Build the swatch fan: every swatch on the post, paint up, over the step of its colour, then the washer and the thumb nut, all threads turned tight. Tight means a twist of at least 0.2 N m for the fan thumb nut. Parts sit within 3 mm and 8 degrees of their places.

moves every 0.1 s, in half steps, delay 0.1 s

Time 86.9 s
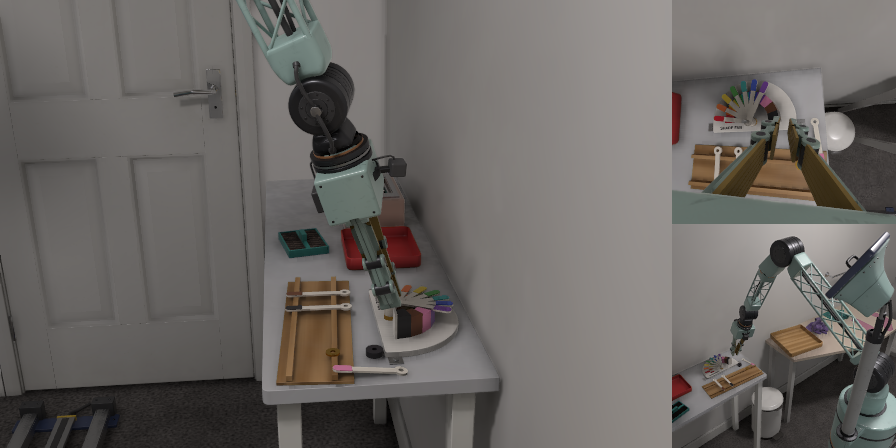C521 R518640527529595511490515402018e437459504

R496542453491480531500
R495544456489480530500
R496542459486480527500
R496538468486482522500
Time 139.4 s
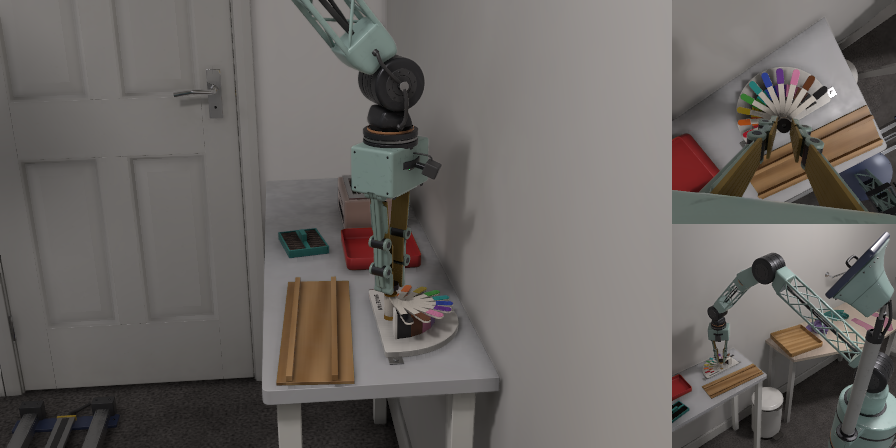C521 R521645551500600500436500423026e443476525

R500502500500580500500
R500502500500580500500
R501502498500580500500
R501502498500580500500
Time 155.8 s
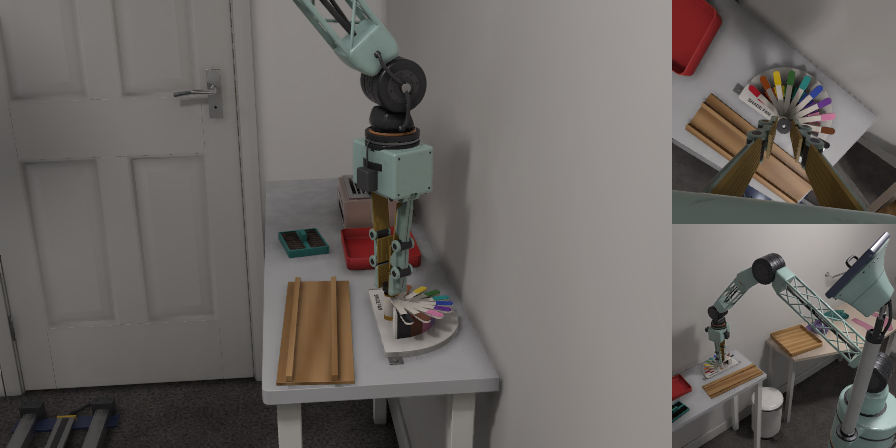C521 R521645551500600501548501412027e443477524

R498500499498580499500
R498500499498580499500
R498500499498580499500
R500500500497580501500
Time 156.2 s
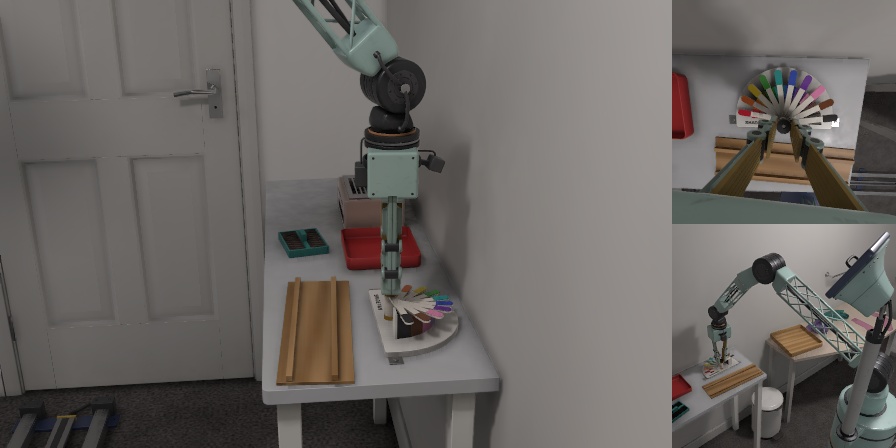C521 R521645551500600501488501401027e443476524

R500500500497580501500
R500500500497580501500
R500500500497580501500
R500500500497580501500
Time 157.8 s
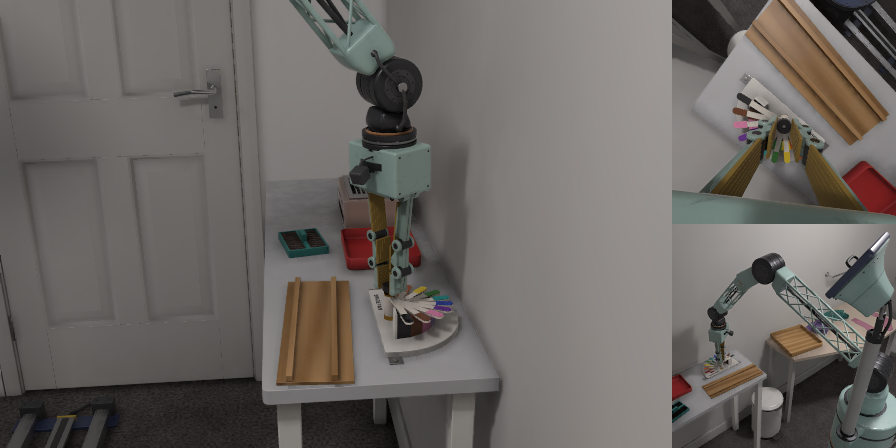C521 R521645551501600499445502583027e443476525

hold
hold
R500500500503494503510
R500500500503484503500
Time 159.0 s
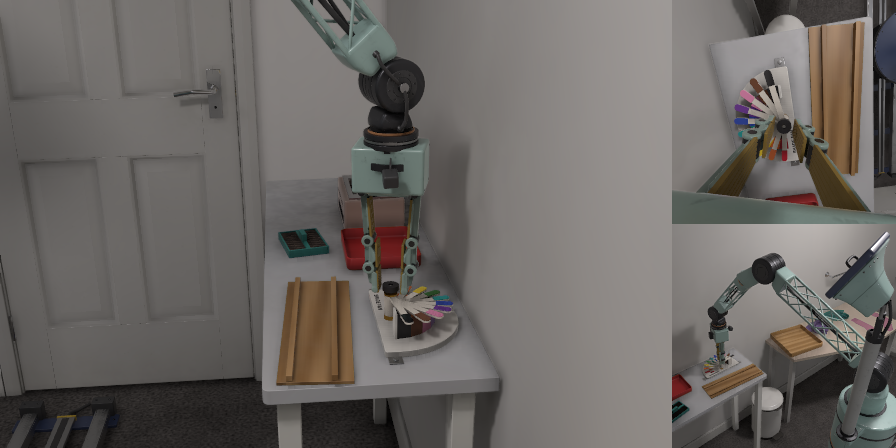C521 R521645551500600500401500514037e443476524

R499500502500418500500
R500500500500418500500
R500500500500418500500
R500500500500418500500
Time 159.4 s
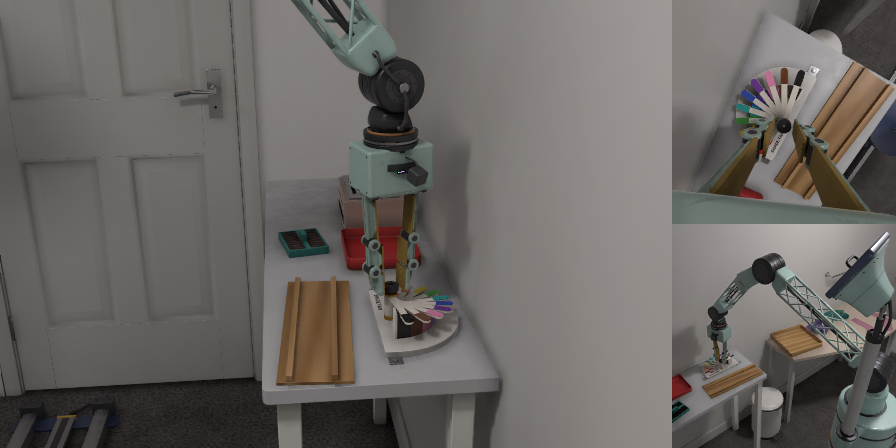C521 R521645551500600500412500453037e443476524

R500500500500418500500
R500500500500418500500
R500500500500418500500
R500500500500418500500
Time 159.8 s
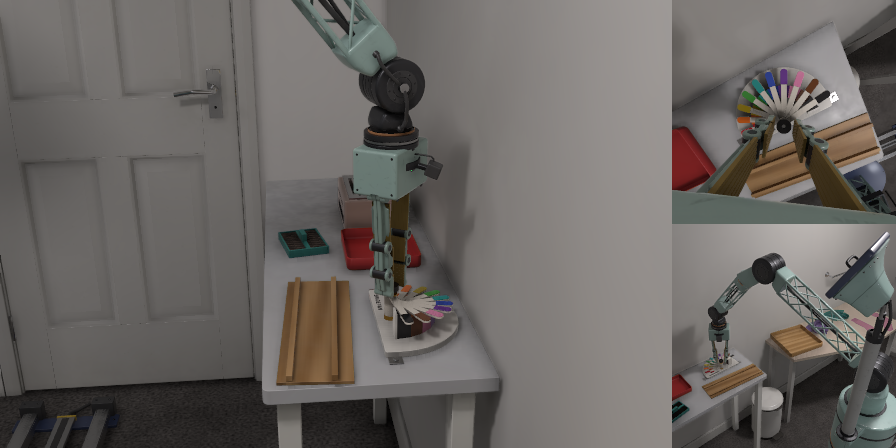C521 R521645551500600500455500410037e443476524

R500500500498418499500
R500500500498418499500
R500500500500418500500
R500500500500418500500
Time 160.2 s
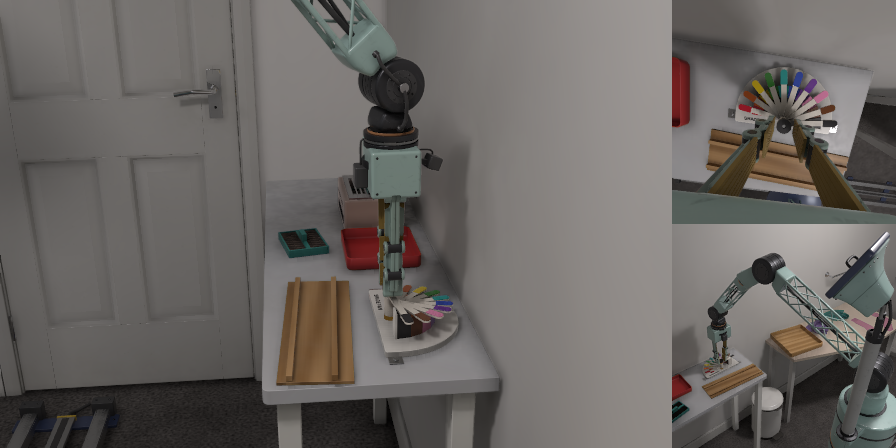C521 R521645551500600500509500400037e443476525

R500500500500418500500
R500500500500418500500
R500500500500418500500
R500500500500418500500
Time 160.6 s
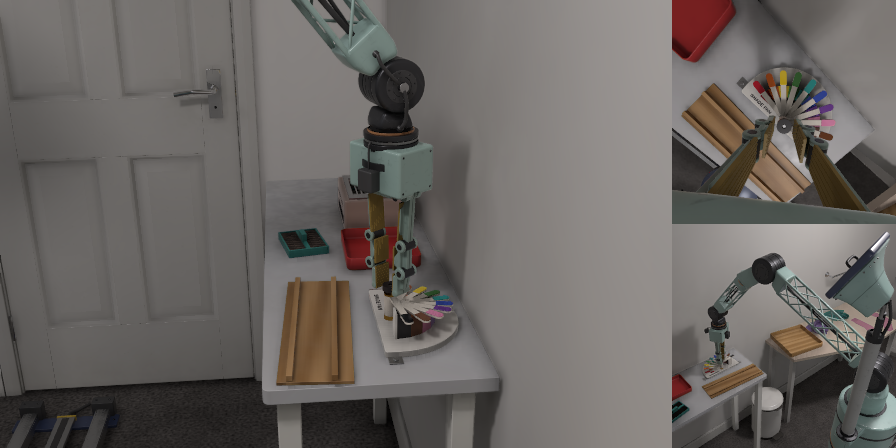C521 R521645551500600500565500424037e443476524

R500500500500418500500
R500500500500418500500
R500500500500418500500
R500500500500418500500
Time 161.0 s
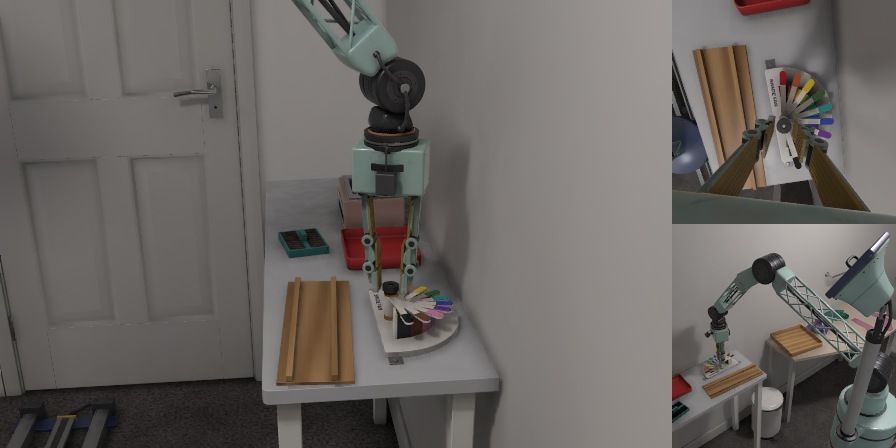C521 R521645551500600500599500485037e443476524

R500500500500418500500
R500500500500418500500
R500500500500418500500
R500500500500418500500
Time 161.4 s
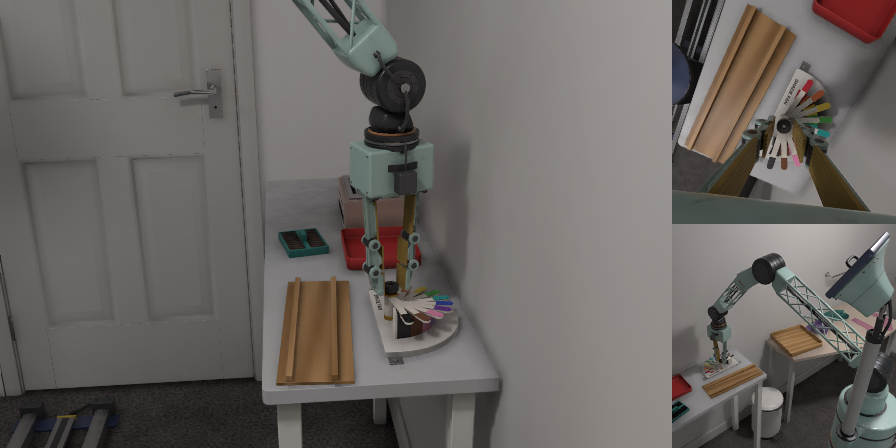C521 R521645551500600500589500546037e443477524

R500500500500418500500
R500500500500418500500
R500500500500418500500
R500500500500418500500
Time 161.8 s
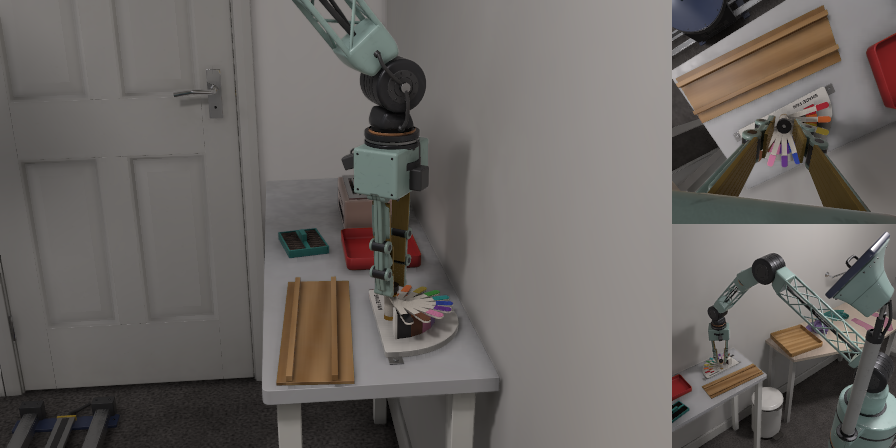C521 R521645551500600500545500589037e443477524

R500500500500418500500
R500500500500434500483
R500500500500460500500
hold
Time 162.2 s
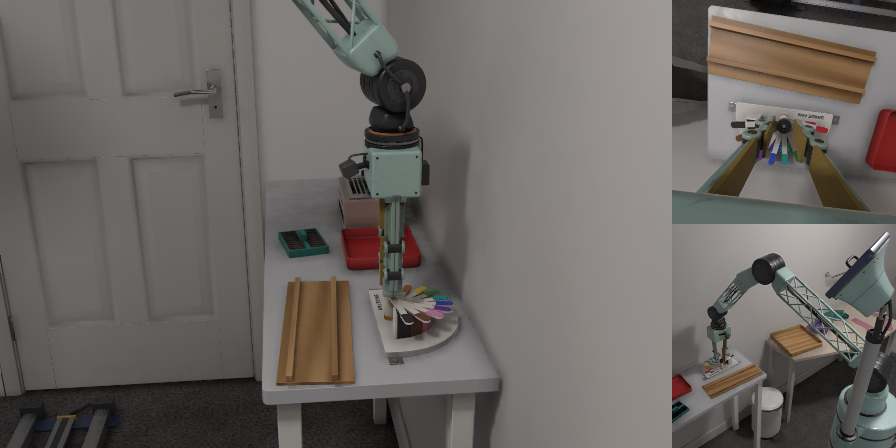C521 R521645551500600500489500599037e443477524

R500500500500504500500
R500500500500528500500
R500500500500556500500
R500500500500574500500
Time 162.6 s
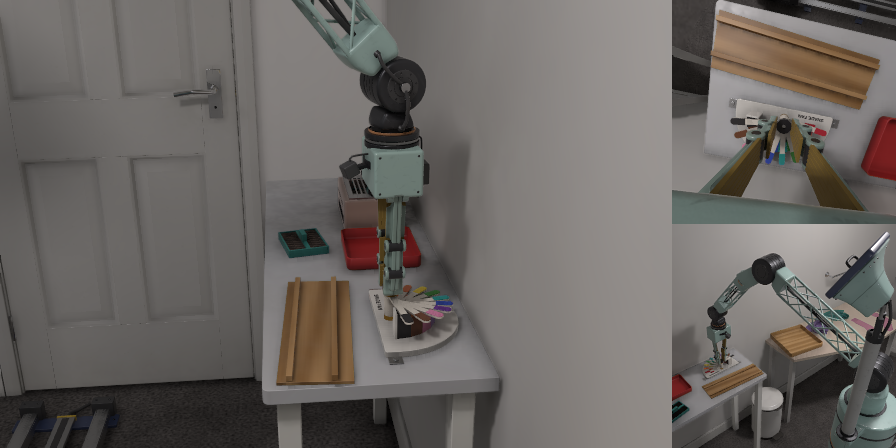C521 R521645551500600500491500600028e443477525

R500500500500580500500
R500500500500580500500
R500500500500580500500
R500500500500580500500
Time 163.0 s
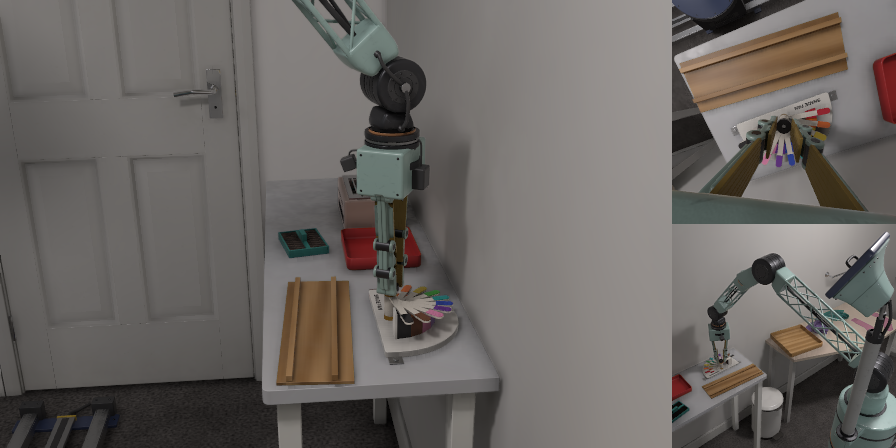C521 R521645551500600500540500591028e443477524

R500500500500580500500
R500500500500580500500
R500500500500580500500
R500500500500580500500
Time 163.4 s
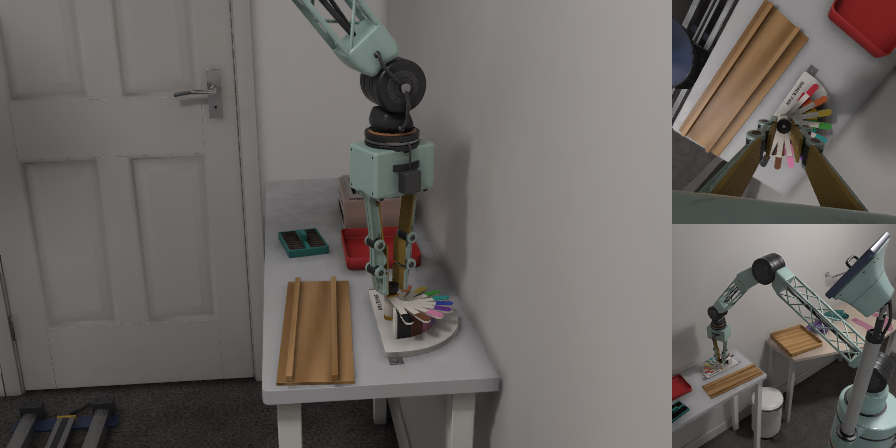C521 R521645551500600500589500545028e443477524

R500500500500580500500
R500500500500580500500
R498500499500580500500
R498500499500580500500
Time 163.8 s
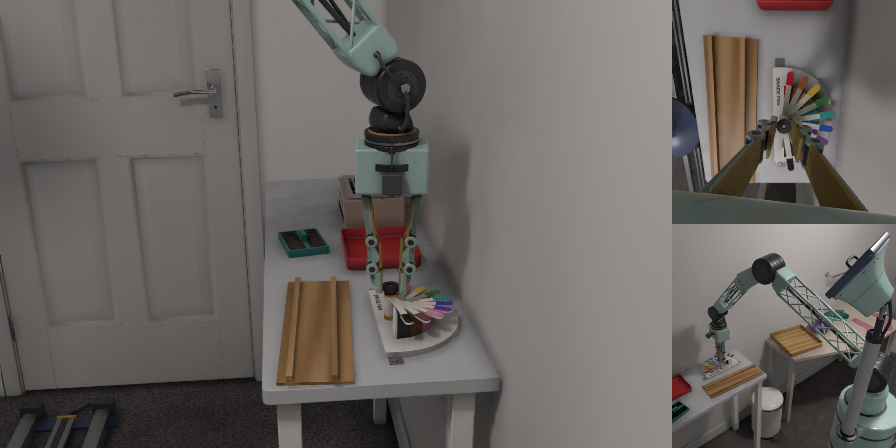C521 R521645551500600500599500486028e443477524

R498500499500580500500
R498500499500580500500
R498500499500580500500
R498500499500580500500
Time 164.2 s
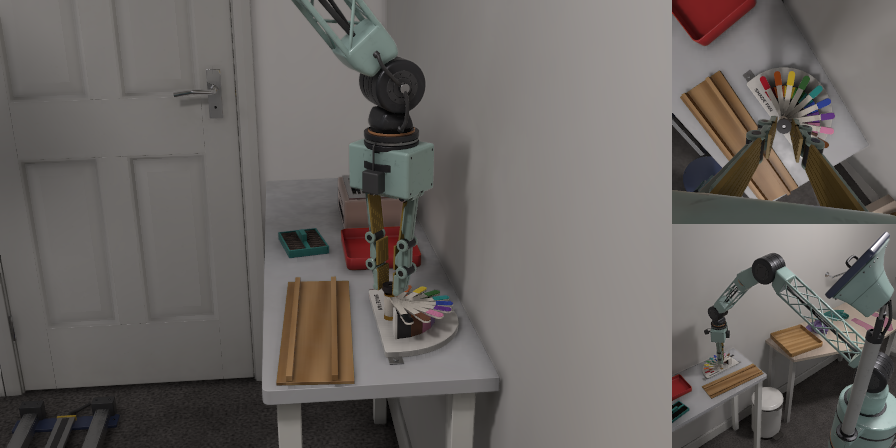C521 R521646551500600500578500437028e443476524

R498500499500580500500
R498500499500580500500
R498500499500582500500
R498500499500582500500
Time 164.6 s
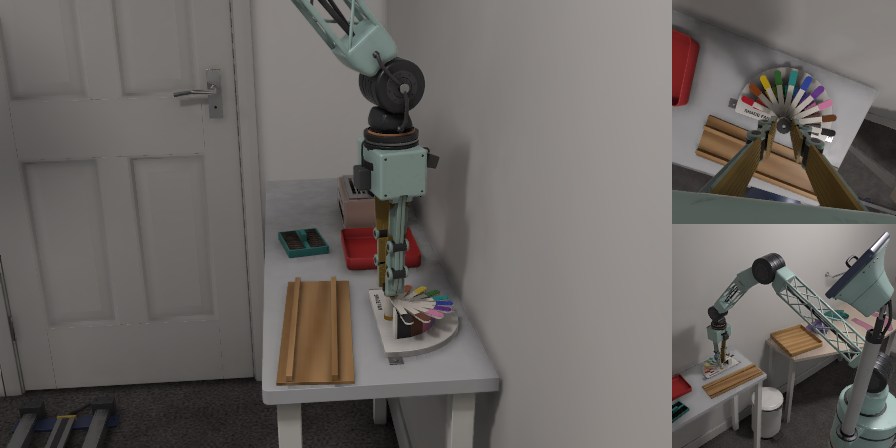C521 R521646551500600500528500404028e443476524

R498500499500580500500
R500500500500580500500
R500500500500580500500
R500500500500580500500
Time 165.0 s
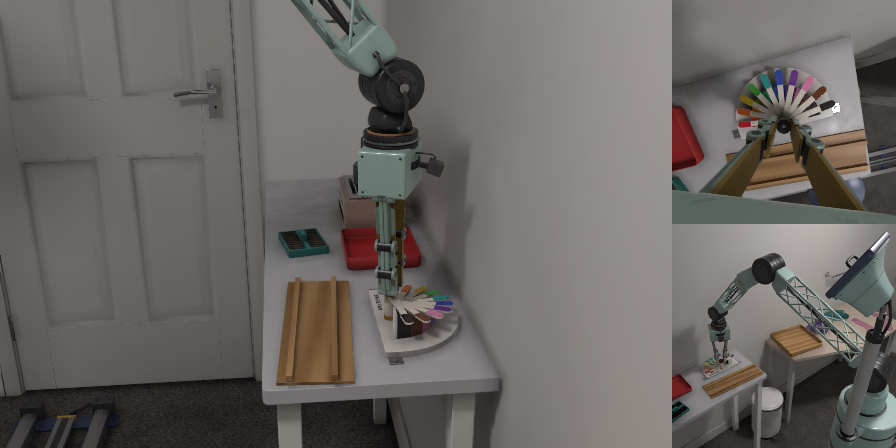C521 R521646551500600500467500405028e443476524

R500500500500580500500
R500500500500580500500
R500500500500580500500
R500500500500580500500
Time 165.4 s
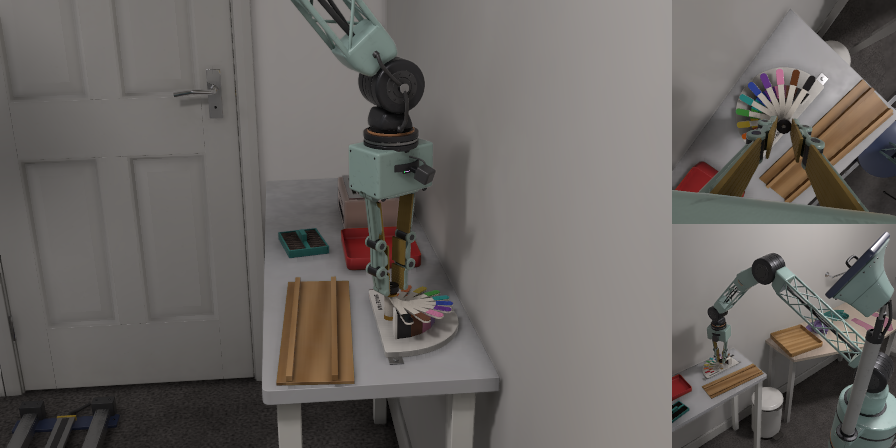C521 R521646551500600500415500448028e443477525

R500500500500580500500
R500500500500580500500
R500500500500580500500
R500500500500580500500
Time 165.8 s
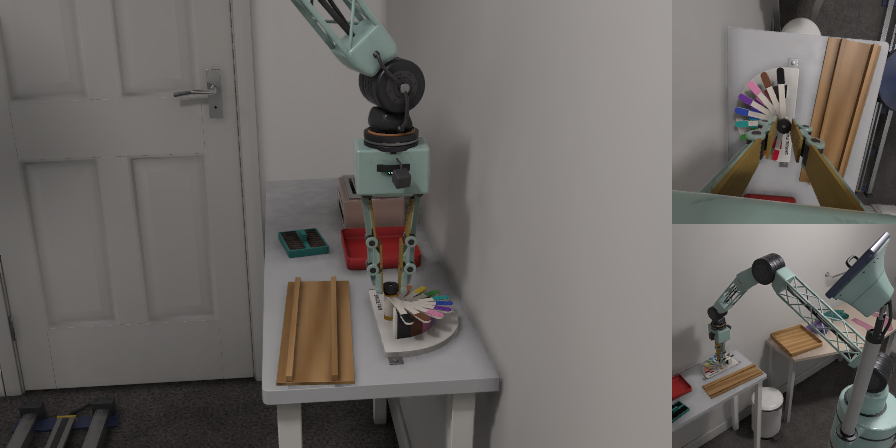C521 R521646551500600500400500506028e443477525

R500500500500580500500
R500500500500580500500
R500500500500580500500
R500500500500578500500
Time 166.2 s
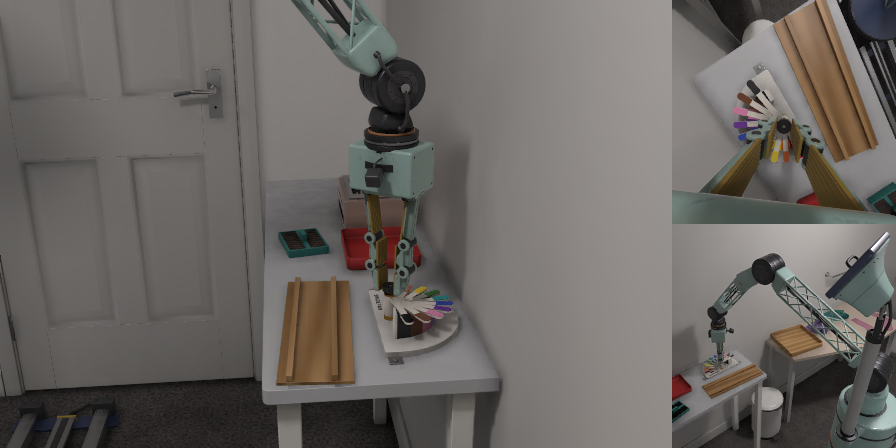C521 R521646551500600500422500562028e443477525

R500500500500554500500
hold
hold
R500500500500500500500
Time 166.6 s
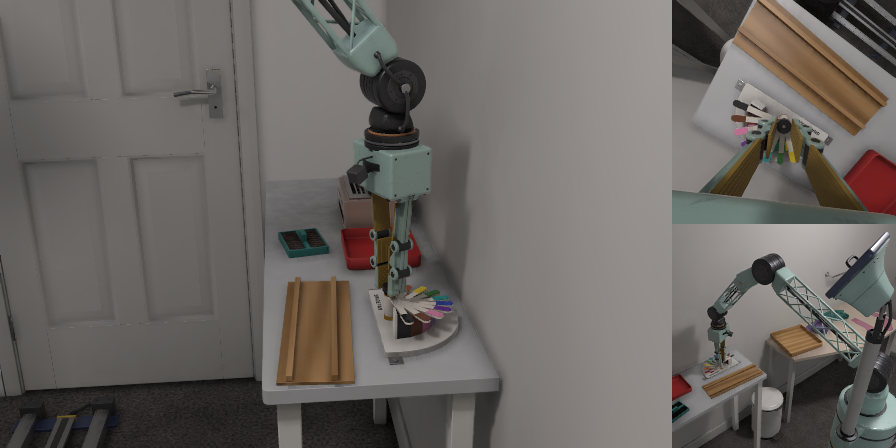C521 R521646551500600500451500587028e443477525

hold
R500500500500500500510
R500500500500496500509
R500500500500488500500
R500500500500464500500
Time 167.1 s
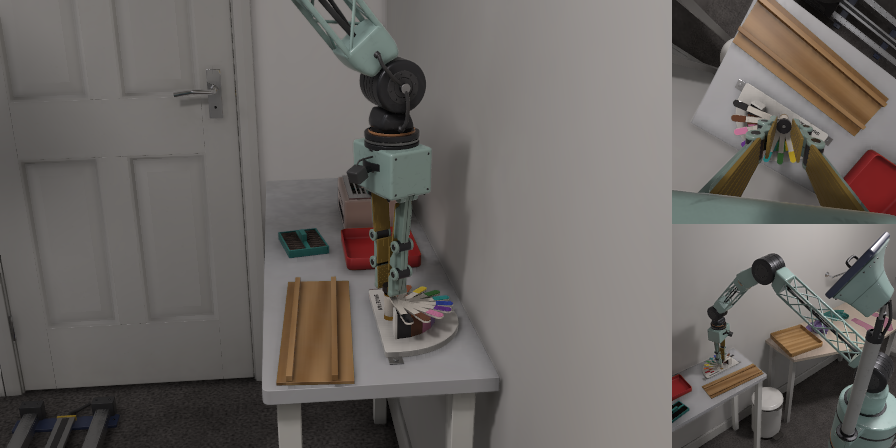C521 R521646551500600500451500587029e443477525

R500500500500436500500
R500500500500420500500
R500500500500418500500
R500500500500418500500
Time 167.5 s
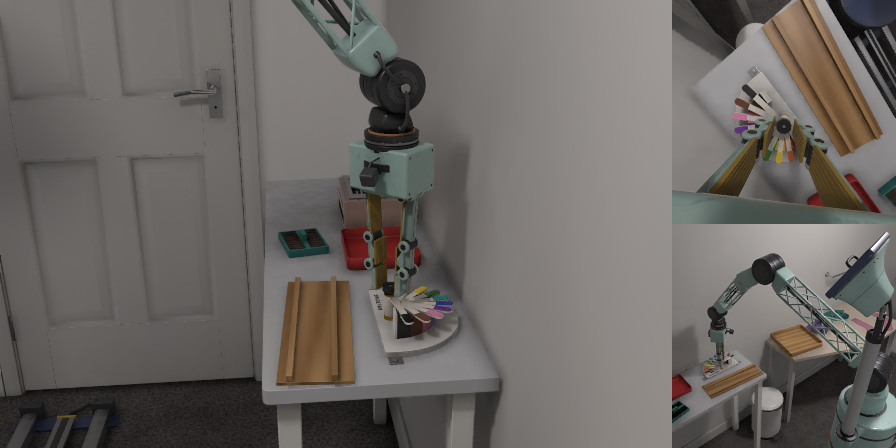C521 R521646551500600500419500559037e443477525

R500500500500418500500
R500500500500418500500
R500500500502418501500
R500500500500418500500
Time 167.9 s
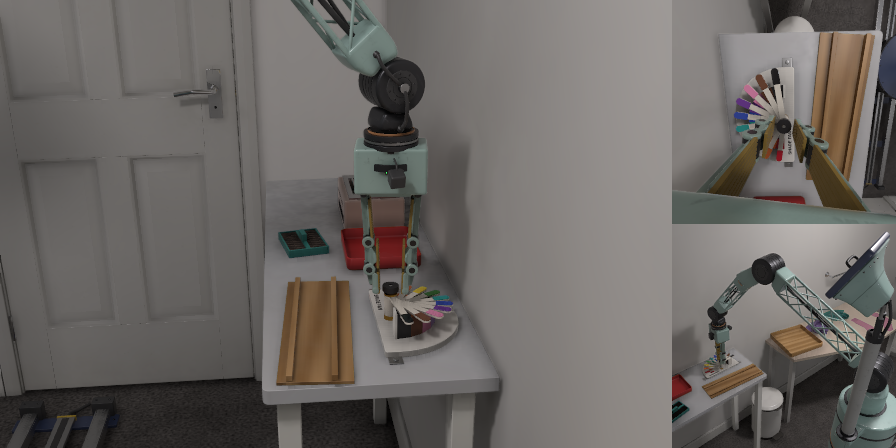C521 R521646551500600500400500501037e443477525

R500500500500420500500
R500500500500420500500
R501500498500418500500
R500500500500418500500
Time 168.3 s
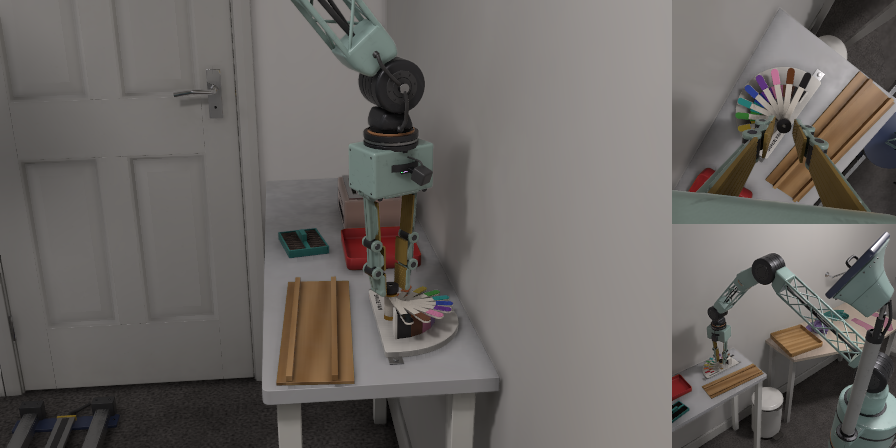C521 R521646551500600500418500443037e443477525

R499500502500418500500
R500502500500418500500
R500500500500418500500
R500500500500420500500
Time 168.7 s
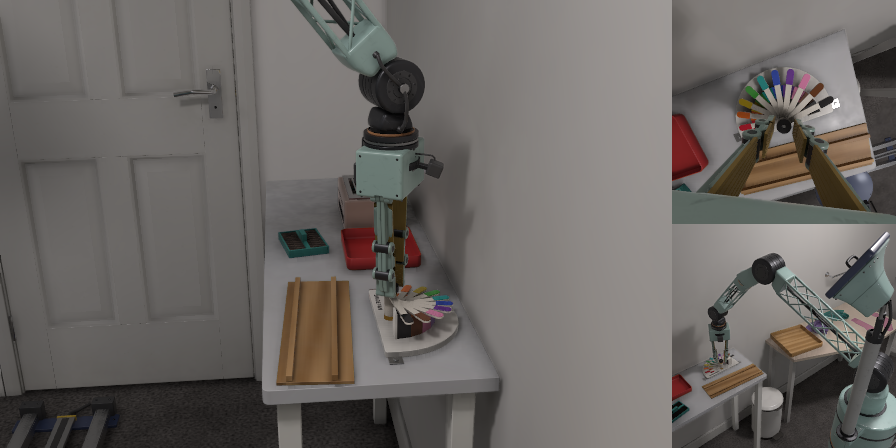C521 R521646551500600500460500408037e443477524

R500500500500420500500
R500500500500418500500
R500500500500418500500
R500500500500418500500
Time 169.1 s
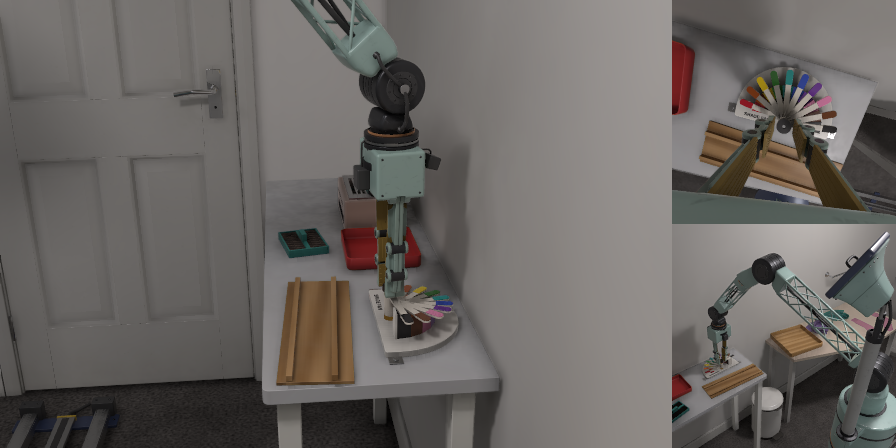C521 R521646551500600500528500404037e443477524

R500500500500418500500
R500500500500420500500
R500500500498420499500
R500500500498418499500
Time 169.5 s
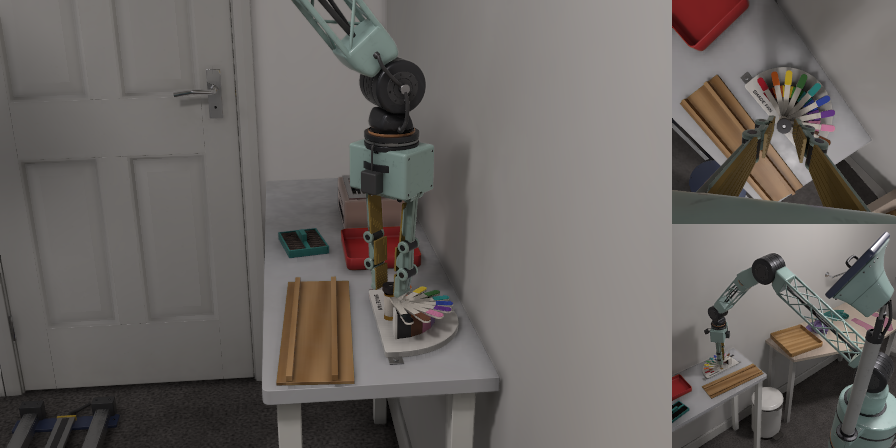C521 R521646551500600500574500433037e443477524

R500500500500418500500
R500500500500418500500
R500500500500418500500
R500500500500420500500
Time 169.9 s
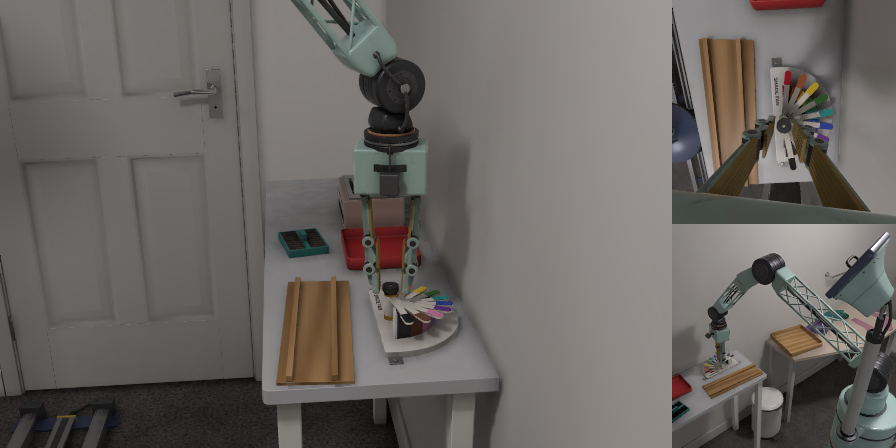C521 R521646551500600500600500496037e443477525

R500500500500420500500
R500500500500418500500
R500500500500418500500
R500500500500418500500
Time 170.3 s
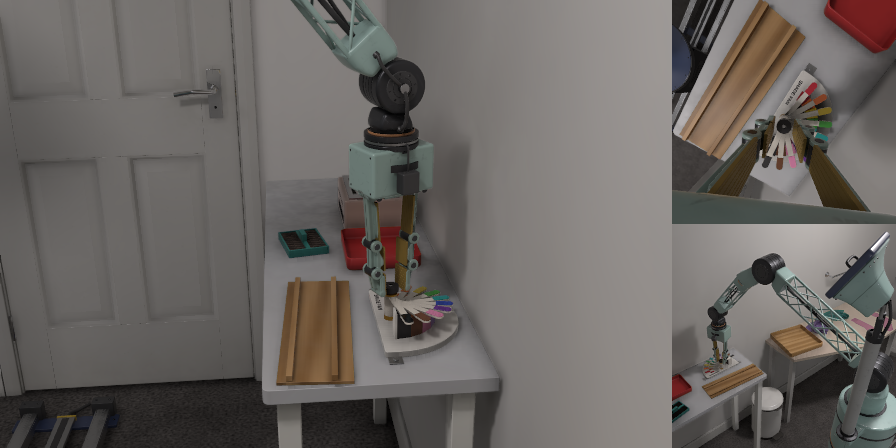C521 R521646551500600500588500548037e443477525

R500500500500418500500
R500500500500418500500
R500500500500420500500
R500500500500420500500
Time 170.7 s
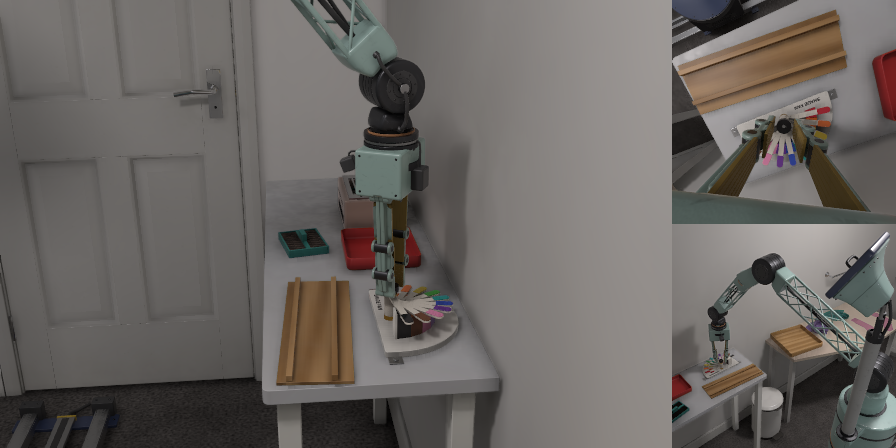C521 R521646551500600500536500593037e443477525

R500500500500428500483
R500500500500454500500
R500500500500482500500
R500500500500500500500
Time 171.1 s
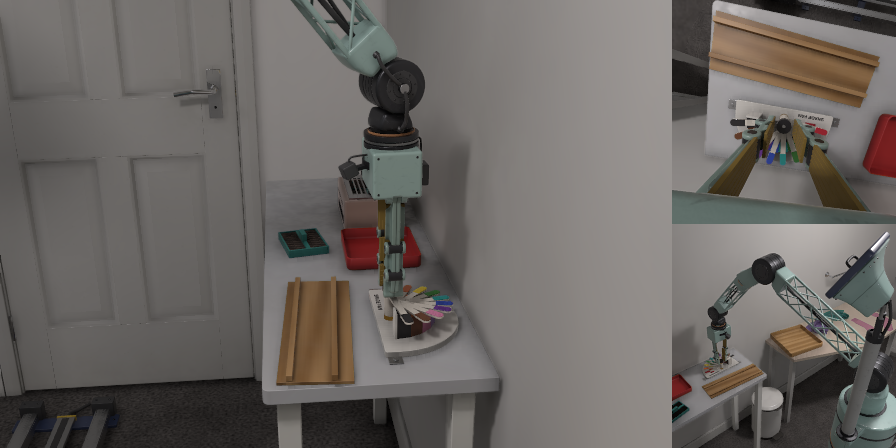C521 R521646551500600500486500599036e443477524

R500500500500520500500
R500500500500550500500
R500500500500572500500
R500500500500580500490
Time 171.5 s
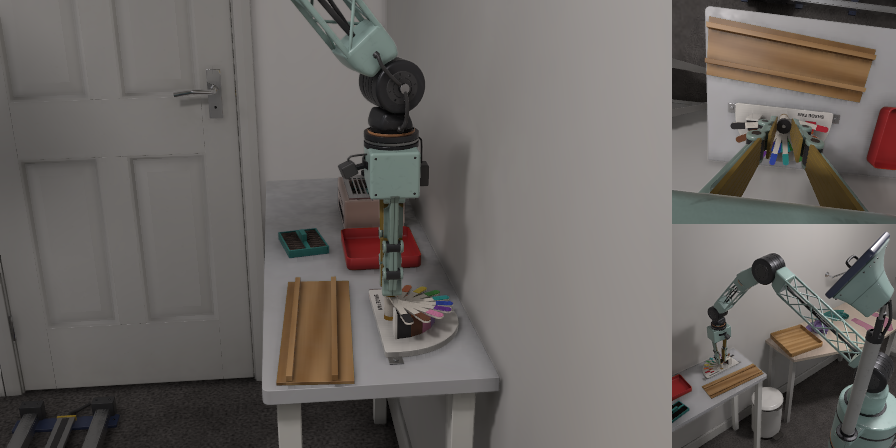C521 R521646551500600500502500600027e443477524

R500500500500580500500
R500500500500580500500
R500500500500580500500
R500500500500580500500
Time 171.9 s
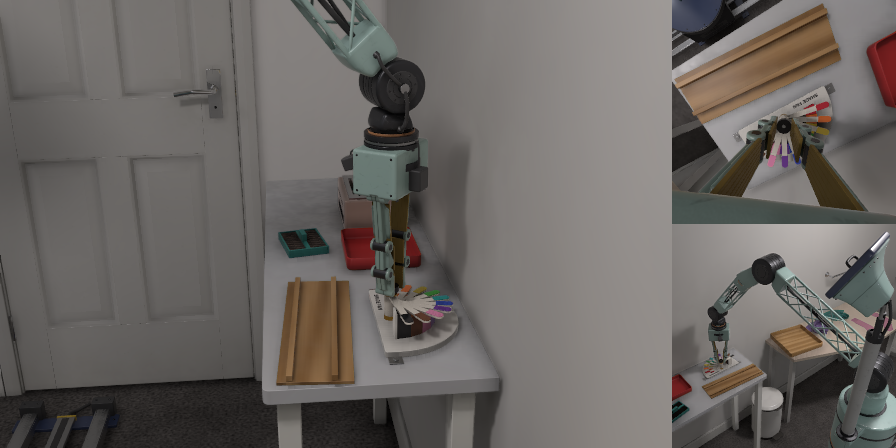C521 R521646551500600500553500585027e443477525

R500500500500580500500
R500500500500580500500
R500500500500580500500
R500500500500580500500
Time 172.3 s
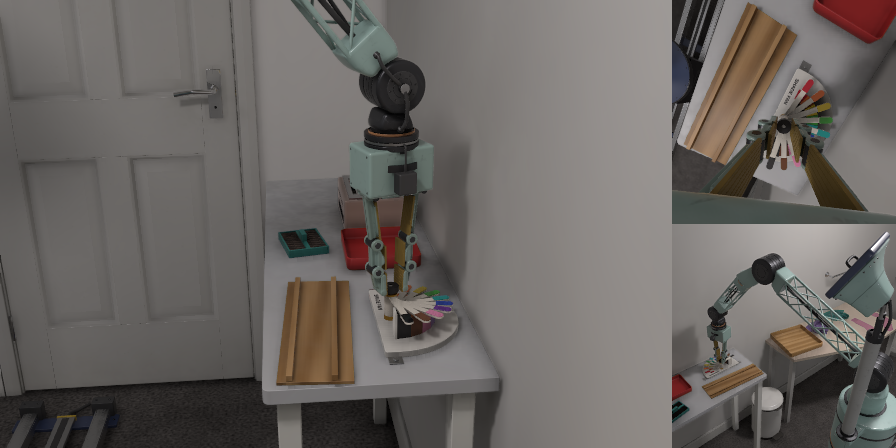C521 R521646551500600500595500532027e443477525

R500500500500580500500
R500500500500580500500
R500500500500580500500
R498500499500580500500
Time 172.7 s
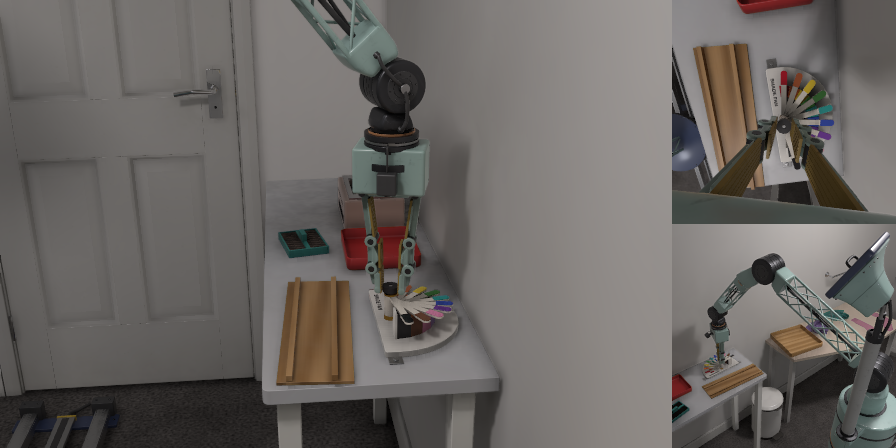C521 R521646551500600500598500479027e443477525

R498500499500580500500
R498500499500580500500
R498500499500582500500
R498500499500580500500
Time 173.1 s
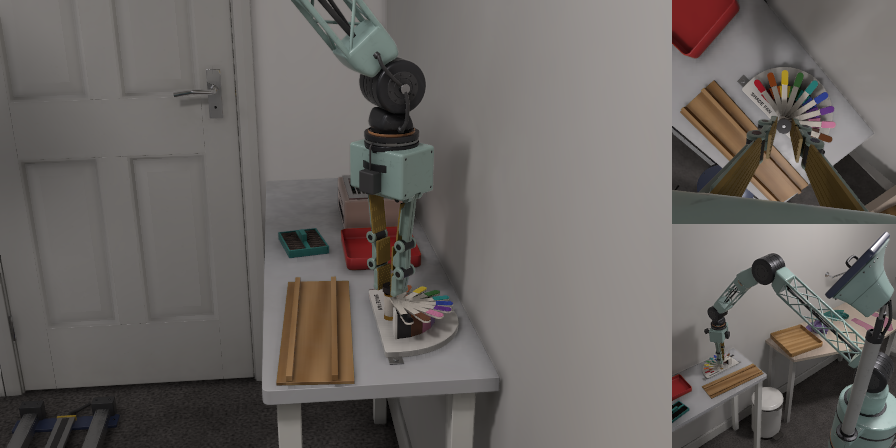C521 R521646551500600500568500427027e443477524

R498500499500580500500
R498500499500580500500
R498500499500580500500
R498500499500580500500
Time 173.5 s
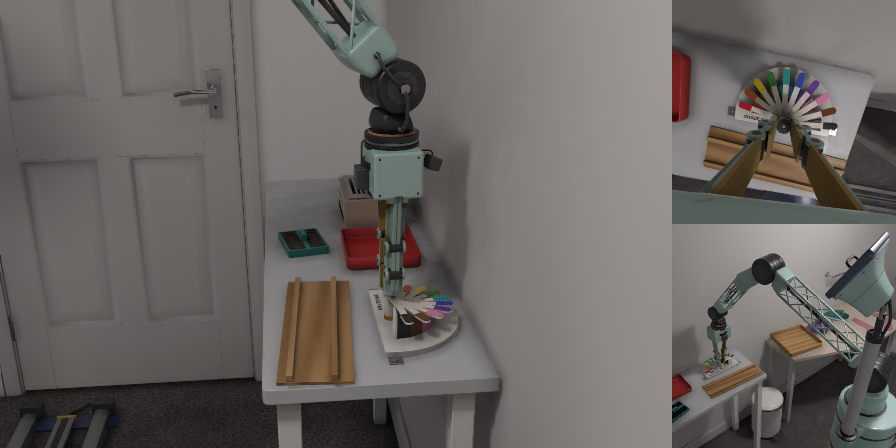C521 R521646551500600500506500400027e443477524

R498500499500580500500
R498500499500580500500
R500500500500582500500
R500500500500586500500
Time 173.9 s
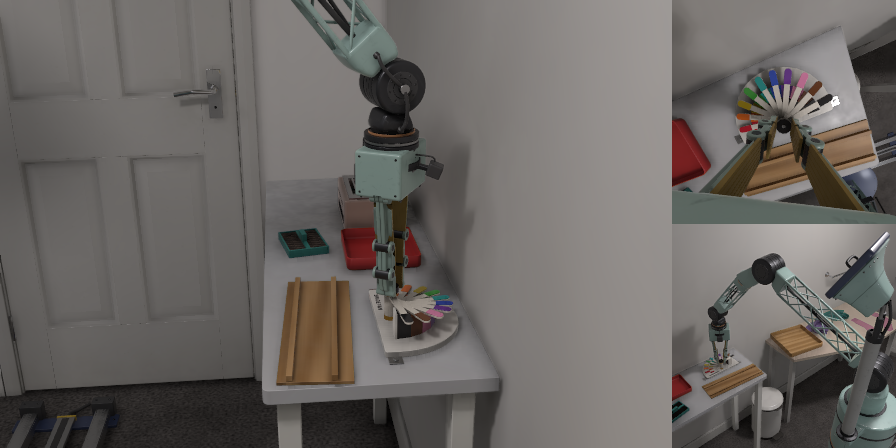C521 R521646551500600500450500413027e443477524

R500500500500590500500
R500500500500596500500
R501502498500596500490
R501502498500596500490
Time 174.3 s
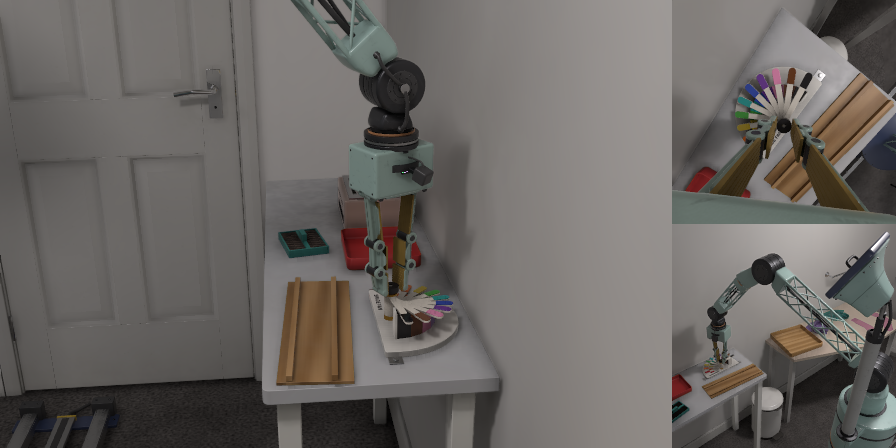C521 R521646551500600500411500454029e443477525

R499502497500594500500
R498502499500592500500
R500500500500588500500
R500502500500594500500
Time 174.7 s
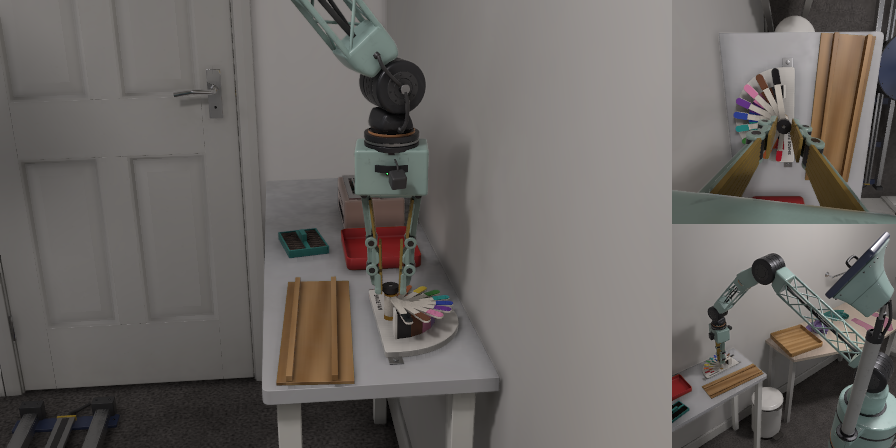C521 R521646551500600500401500514028e443477524

R500502500500594500500
R500502500500592500500
R500500500500590500500
R500500500500566500500
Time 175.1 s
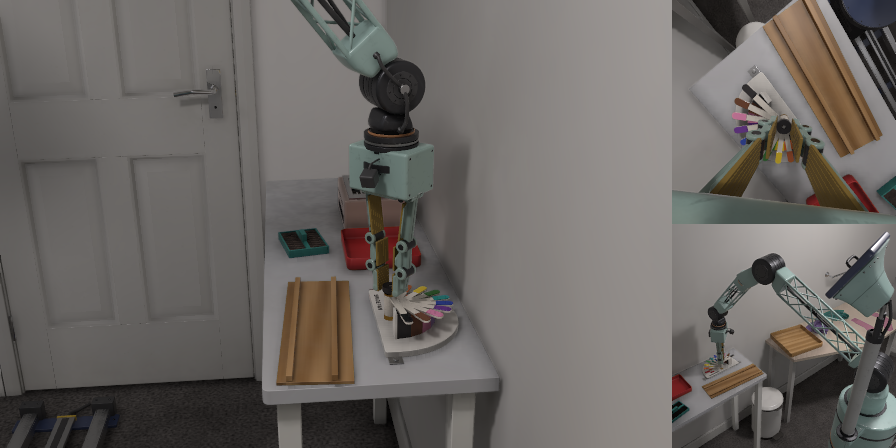C521 R521646551500600500429500571027e443477524

R500500500500540500500
hold
hold
R502500501500512500513
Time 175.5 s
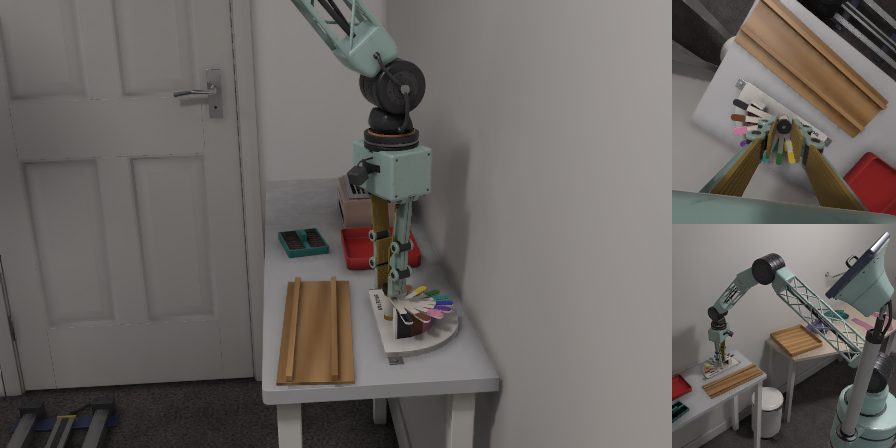C521 R521646551500600500449500586028e443477524

hold
hold
hold
R498496499
